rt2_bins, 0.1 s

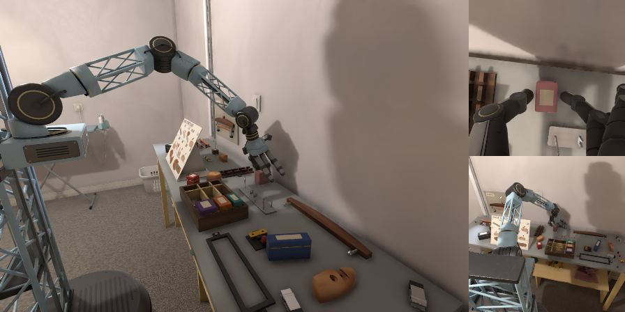R 881 -194 68, 30 -2 -95, -4 -100 1, 51, tips 0 -38 176, 30 125 157, 0 36 178, -30 122 159. Camera 251 -1014 463, 48 83 -30, 86 -51 -2

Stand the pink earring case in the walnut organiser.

0 128 128 127 128 128 128 183 128 130 128 128 128 128 128 127 128 128 128 128
